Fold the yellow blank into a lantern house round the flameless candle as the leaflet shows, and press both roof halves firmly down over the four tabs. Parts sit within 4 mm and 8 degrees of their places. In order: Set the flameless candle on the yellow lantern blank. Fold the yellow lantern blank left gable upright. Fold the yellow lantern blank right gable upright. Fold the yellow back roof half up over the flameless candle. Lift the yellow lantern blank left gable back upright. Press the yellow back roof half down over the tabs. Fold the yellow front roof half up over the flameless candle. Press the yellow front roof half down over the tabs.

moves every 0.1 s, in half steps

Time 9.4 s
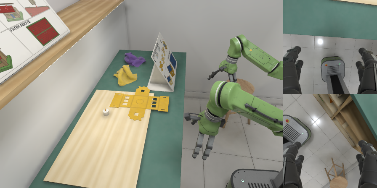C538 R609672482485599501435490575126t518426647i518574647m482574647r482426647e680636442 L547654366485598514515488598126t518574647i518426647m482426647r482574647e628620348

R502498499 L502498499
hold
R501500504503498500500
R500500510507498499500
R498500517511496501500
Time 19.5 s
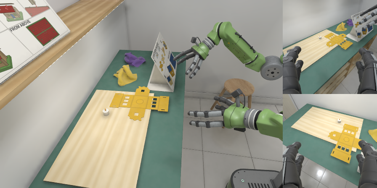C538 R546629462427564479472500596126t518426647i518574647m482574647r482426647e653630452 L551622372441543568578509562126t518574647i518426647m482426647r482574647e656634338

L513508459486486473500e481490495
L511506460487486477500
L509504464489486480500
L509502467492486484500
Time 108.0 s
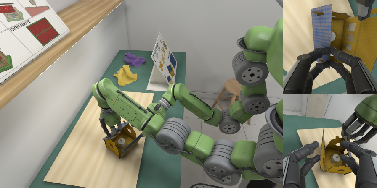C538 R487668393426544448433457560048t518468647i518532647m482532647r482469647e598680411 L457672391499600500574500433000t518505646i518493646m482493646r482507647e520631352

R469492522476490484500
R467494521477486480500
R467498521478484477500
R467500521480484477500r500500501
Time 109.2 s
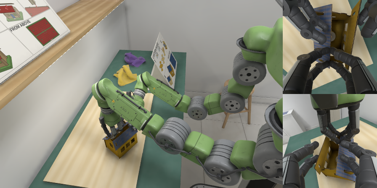C538 R472669402462543418414517549048t518468647i518532647m482532647r482467647e563669426 L457672391499600499574500433000t518505646i518493646m482493646r482506646e520630352

L503476497
R501500497 L504462499502500499500t500494498i500508497m500508497r500491496
Re498502501 L504460499t500493497i500510496m500509496r500490495e496458499
Rr500504500e496504501 L501468497i500511495m500511495r500489494e498456501
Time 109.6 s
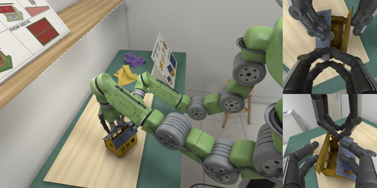C538 R472669402461543419414516549048t518468647i518532647m482533647r482467647e563669426 L457665392500600500574500433000t518505646i518493646m482494646r482505646e520625351

L501480497t500492496i500513494m500512494r500487494
Rm500499500 L501492497t500491495i500514493m500513493r500486493
Lt500490495i500515493m500515493r500485493
Lt500496498i500506497m500506498r500494497
Lt500498499i500504498m500503499r500496498
Rm500499500 Lt500498499i500503499
L503500497m500503498r500496498
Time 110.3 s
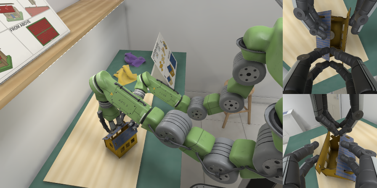C538 R472669402461543419414516549048t518468647i518532647m482533647r482468647e563670426 L457664391500600500574500433000t518505646i518493646m482493646r482506646e520621351

Rr500503499 Li500504498
Lt500498498i500504498
Rm500498500
Lt500498499
hold
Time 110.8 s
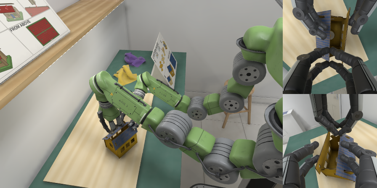C538 R472669402461543419414516549048t518468647i518532647m482532647r482468646e563670426 L457664391500600500574500433000t518506646i518493646m482493646r482505646e521621351

R501502497 L506498494t500499500i500502499m500502499r500499499
R501504497 L513498489t500506500i500495500m500495500r500506500
R501506497 L519500488t500514501i500487501m500487501r500514501
L521500487t500515500i500486501m500486501r500516501
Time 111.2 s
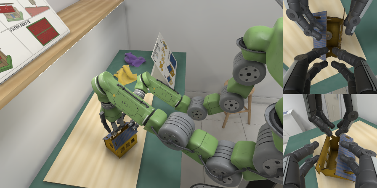C538 R472669402461543419414516549048t518468647i518532647m482532646r482468646e563670426 L460664390500600500574500433013t518515647i518486646m482486646r482514646e523622350

L520500485r500512501
L519504486499502498500t500504500r500505500
L514514491
L505524496
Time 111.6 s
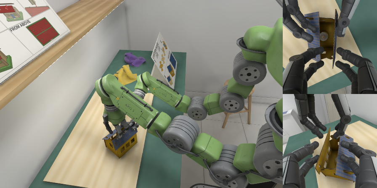C538 R472669402461543419414516549048t518468647i518532647m482532646r482468646e563670426 L463666388500600500574500432028t518522647i518478647m482478647r482521647e526624348

Rr500502500 L497524503t500499500i500501500m500501500
L494516506
L492508507
L492506507r500499500
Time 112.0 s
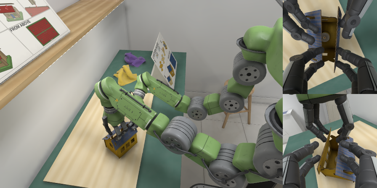C538 R472669402461543419414515549048t518468647i518532647m482532646r482470646e563670426 L462669389501600500574500432026t518522647i518479647m482479647r482522647e524626349

Rr500499500 L492508507
L490510509501500502500
L490512509
L490512509
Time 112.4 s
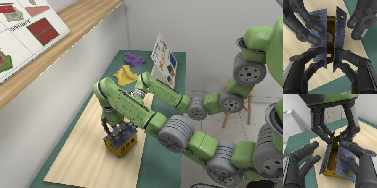C538 R472669402461543419414515549048t518468647i518532647m482532646r482469646e563670426 L459671391500600500574500432026t518522647i518479647m482479647r482522647e523627350

Rm500500501 L492514507
L493512504t501499500r500499500
L497510503
L498508501
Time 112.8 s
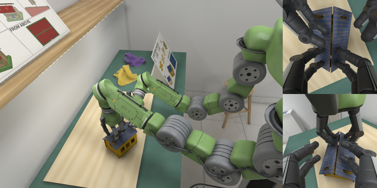C538 R472669402461543419414515549048t518468647i518532647m482532647r482469646e563670426 L458674393500600500574500432025t519521647i518479647m482479647r482521647e521627352

L498508501
L500510500
L500512500t499500500r500498500
Rm500499500 L501512497
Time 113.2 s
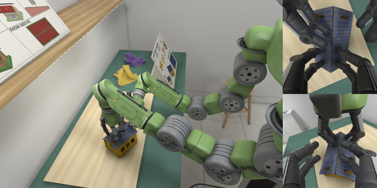C538 R472669402461543419414515549048t518468647i518532647m482532647r482469646e563670426 L457674393500600500574500432025t519521647i518479647m482479647r482522646e521628352

L501516497
L501518497
L499520498
Rm500498499
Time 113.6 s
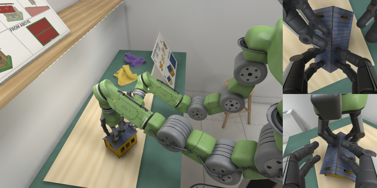C538 R472669402461543419414515549048t518468647i518532647m482533647r482469646e563670426 L458675393499600499574500432025t518521646i518479647m482479647r482521645e521628352

L499514498
L499508498r500498502
L501500497
Rm500498500 L501492497
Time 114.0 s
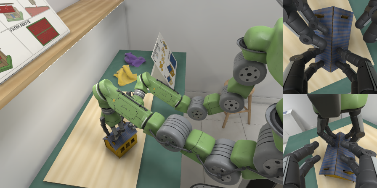C538 R471669402461543419414515549048t518468647i518532647m482532646r482469646e563670426 L457674393500600499574499432026t518521647i518479647m482479647r482521647e521627352

L501488497
hold
Lr500500499
Rm500499501 Lr500501499
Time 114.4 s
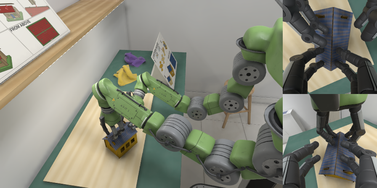C538 R471669402461543419414516549048t518468647i518532647m482532646r482469646e563670426 L457673393500600500574500432026t518521647i518479647m482479647r482520647e521627352

Rm500499501
R504492499 L501486497t500505500i500495500m500495500r500506500
R506472498 L501464496502500499500t500511500i500489500m500489500r500511500e490482501
R516454512 L498452480506498494500t500515500i500484500m500484500r500516500
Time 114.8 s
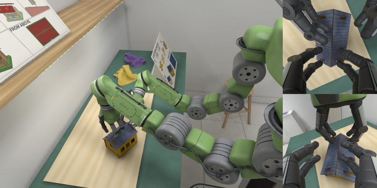C538 R472665402461543419414516549048t518468647i518532647m482531647r482469646e563669426 L457668393501600501574500432040t518528647i518473647m482473647r482527647e521625352

R535452533m500501500 L495456458517496486500t500512500i500487500m500487500r500513500
R548454546 L492462442523494480500
R552454551 L490466436525494480500
R546460546e505492515 L488470437525494480500e471476448
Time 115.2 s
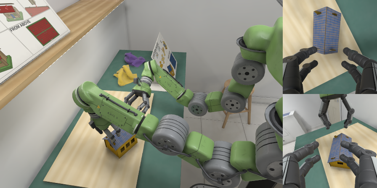C538 R482656413461543419415516550048t518468647i518532647m482532647r482468646e565666430 L455660381514597518577501436059t518538647i518463647m482463647r482537647e517617342

R537470539e500498513 L488474437523494478500e467484449
R525480526e496498514 L490474440521496481500e469482453
R512490511 L493476450520496483500e475480460
L497484465513496488500e481486472
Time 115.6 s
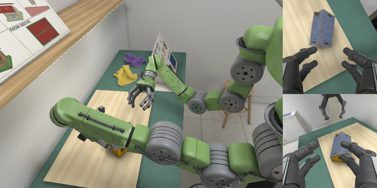C538 R486652417461543419415516549048t518468647i518532647m482532647r482468646e566666433 L453655370526591533579500439059t518538647i518463647m482462647r482537647e511613332

Re498498501 L501492483507498496500e490494488
L503500495502500499500e495500497
hold
L503498501
